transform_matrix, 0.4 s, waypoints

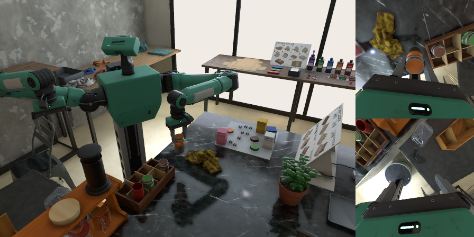R 384 -429 355, 0 0 -100, 0 -100 0, 110. L 503 74 194, 0 1 -100, -4 -100 -1, 49. Base. Camera 1383 -400 863, -77 41 -49, 49 87 -3
right matrix: 1.000 0.000 -0.002 0.384 0.000 -1.000 0.000 -0.429 -0.002 0.000 -1.000 0.355; gripper: 0.110
left matrix: 0.999 -0.039 -0.004 0.503 -0.039 -0.999 0.015 0.074 -0.005 -0.014 -1.000 0.194; gripper: 0.049
base: 0.000 0.000 0.000

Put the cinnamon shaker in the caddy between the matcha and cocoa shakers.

right matrix: 1.000 0.000 -0.002 0.384 0.000 -1.000 0.001 -0.430 -0.002 -0.001 -1.000 0.355
left matrix: 0.982 -0.189 0.003 0.531 -0.189 -0.982 0.008 -0.024 0.002 -0.008 -1.000 0.194; gripper: 0.043
